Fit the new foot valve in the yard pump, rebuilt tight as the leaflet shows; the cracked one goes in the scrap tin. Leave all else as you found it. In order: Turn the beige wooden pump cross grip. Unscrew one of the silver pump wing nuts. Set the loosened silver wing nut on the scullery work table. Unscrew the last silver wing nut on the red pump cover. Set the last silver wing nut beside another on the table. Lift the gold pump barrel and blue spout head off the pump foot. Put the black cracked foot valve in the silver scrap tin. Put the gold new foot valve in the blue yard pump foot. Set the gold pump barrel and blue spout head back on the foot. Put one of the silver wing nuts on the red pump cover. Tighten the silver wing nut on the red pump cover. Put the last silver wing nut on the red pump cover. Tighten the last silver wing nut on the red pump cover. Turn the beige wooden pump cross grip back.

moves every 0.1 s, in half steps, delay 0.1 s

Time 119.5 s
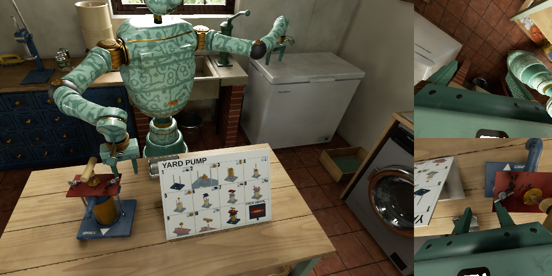C540 R438657385500600499405500468052e381605431 L610639607500600500419500441110e568601551

R509498454500492500500
R490500459498492499500
R474500468498492499500e500496500
R460500485498492501500e480494502
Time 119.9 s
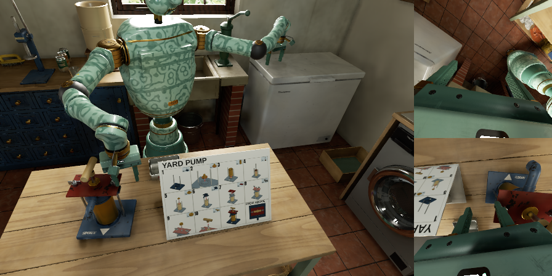C540 R439657377500600500407500462051e390605430 L610639607500600500419499441110e568601551

R455500503498492501500
R456500521500494500500
R463500536500494500500
R477500549501492502500
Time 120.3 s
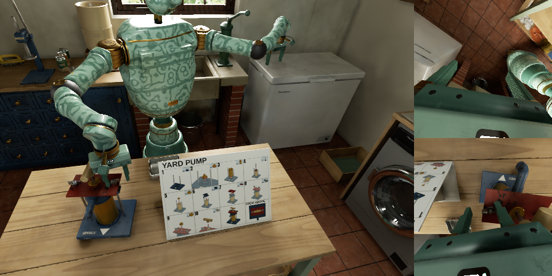C540 R431657379501600499410500457052e380605431 L610639606500600500419499441110e568601551

R494500552501492502500
R513500544500494500500
R528502531502494499500
R537500512502492499500
